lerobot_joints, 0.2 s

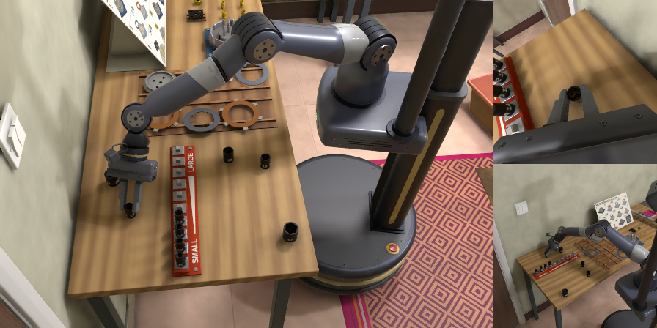R joints -31 75 33 42 53 104, 639 490 36, 4 66 -75, 100 -6 1, 22. Torso joints 511. Base. Camera 280 1109 1045, 7 -61 -79, -99 -12 1
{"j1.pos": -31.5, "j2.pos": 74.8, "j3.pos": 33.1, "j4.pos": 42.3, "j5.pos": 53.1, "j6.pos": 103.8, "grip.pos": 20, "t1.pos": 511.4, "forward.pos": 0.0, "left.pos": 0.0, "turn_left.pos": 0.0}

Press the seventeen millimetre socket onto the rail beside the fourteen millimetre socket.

{"j1.pos": -31.5, "j2.pos": 74.6, "j3.pos": 33.3, "j4.pos": 42.3, "j5.pos": 53.1, "j6.pos": 103.9, "grip.pos": 0, "t1.pos": 511.4, "forward.pos": -0.2, "left.pos": 0.0, "turn_left.pos": 0.0}
